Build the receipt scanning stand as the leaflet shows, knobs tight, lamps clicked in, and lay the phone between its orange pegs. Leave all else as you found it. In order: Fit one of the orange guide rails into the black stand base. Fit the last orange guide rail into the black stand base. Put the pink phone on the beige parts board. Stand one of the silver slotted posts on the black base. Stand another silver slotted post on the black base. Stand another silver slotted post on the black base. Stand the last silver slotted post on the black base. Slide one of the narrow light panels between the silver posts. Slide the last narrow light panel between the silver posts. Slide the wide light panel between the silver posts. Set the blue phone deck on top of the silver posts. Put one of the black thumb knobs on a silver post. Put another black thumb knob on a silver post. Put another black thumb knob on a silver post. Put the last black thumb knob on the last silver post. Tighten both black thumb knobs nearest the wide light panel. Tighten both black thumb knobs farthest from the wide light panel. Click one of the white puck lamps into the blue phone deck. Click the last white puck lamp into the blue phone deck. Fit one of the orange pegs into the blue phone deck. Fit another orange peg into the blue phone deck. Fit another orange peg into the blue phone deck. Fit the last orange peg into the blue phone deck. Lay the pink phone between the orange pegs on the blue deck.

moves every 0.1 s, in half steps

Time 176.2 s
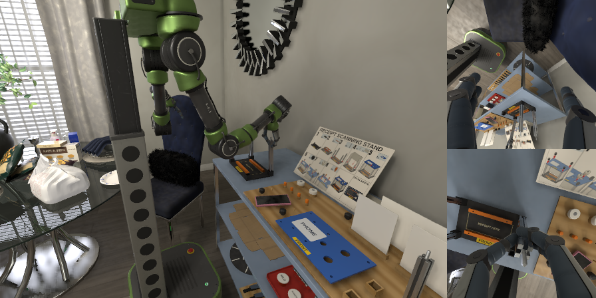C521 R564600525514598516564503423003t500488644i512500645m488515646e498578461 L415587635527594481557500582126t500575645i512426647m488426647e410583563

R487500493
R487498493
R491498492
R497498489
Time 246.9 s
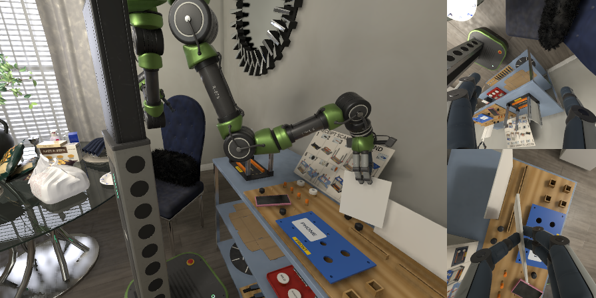C521 R609586402510595471425487435000t500492644i512507646m488506647e512562418 L405569609529594485546500589126t500575645i512426647m488426647e409565537

R432456628500466500500
R432456628501464501500
R432456628500464503500
R432456628500464503500
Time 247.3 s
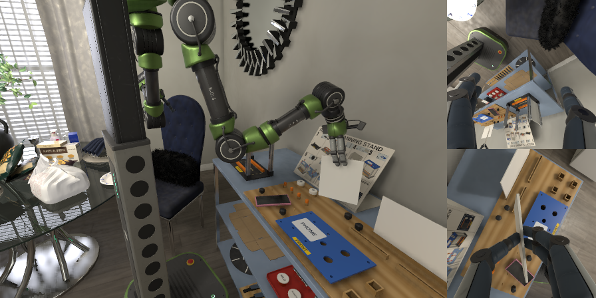C521 R599580422515595473439487422000t500492644i512507646m488506647e504565423 L405569609529594485546500589126t500575645i512426647m488426647e409565537

R432456628500466500500
R432456628500466500500
R432456628500466500500
R432456628500466500500
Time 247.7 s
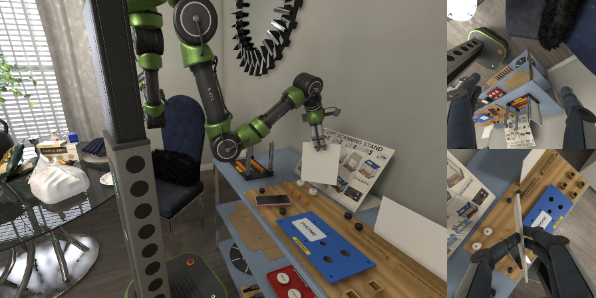C521 R589573442520595475454487412000t500492644i512507646m488506647e499566427 L404569609529594485546500589126t500575645i512426647m488426647e409565537

R432456628500464500500
R432456628500464500500
R432456628503464500500t500522488m500477487
R432456628503466500500
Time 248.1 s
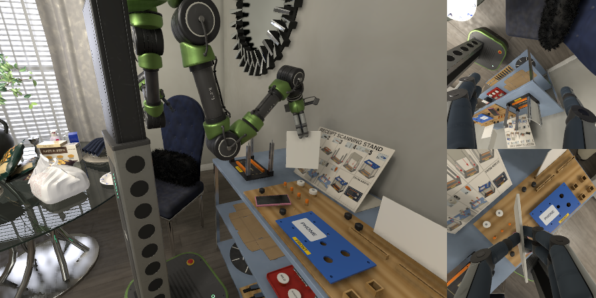C521 R578566462525594479471486405000t500492644i512507646m488506646e498566431 L404569609529594485546500589126t500575645i512426647m488426647e409565537

R433456627503466500500
R433456627500466500500
R433456627500464500500
R433456627500464500500
